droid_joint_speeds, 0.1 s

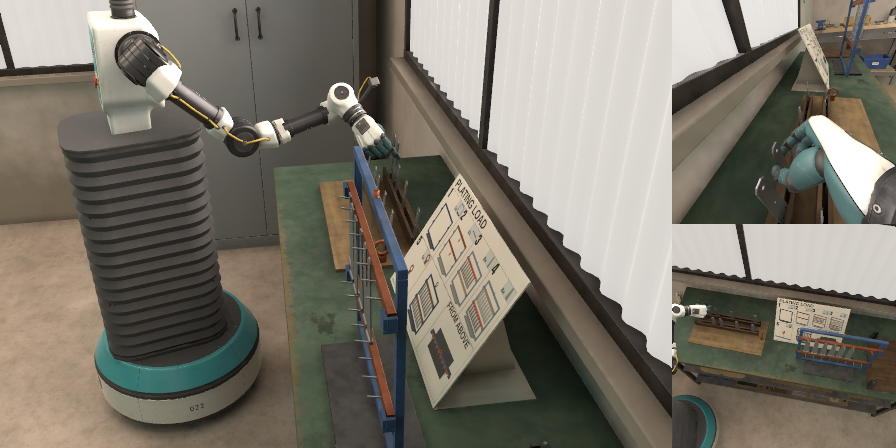R joints 41 1 64 -48 -78 120, 652 -376 907, 64 -20 -75, -28 -96 2, 9, tips 15 30 124, 16 63 125, 7 44 67, -10 41 60, -22 40 54. Torso joints 315. Base. Camera -136 -1961 1681, 31 81 -49, 93 -37 -3

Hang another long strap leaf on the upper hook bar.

[-0.08, -0.01, 0.15, 0.00, -0.05, -0.04, 1.00, 0.000, 0.000, 0.000, 0.000, 0.000, 0.000, 0.000, 0.000, 0.000, 0.000, 0.000, 0.000, 0.000, 0.000, 0.000, 0.000, 0.000, 0.000, 0.00]
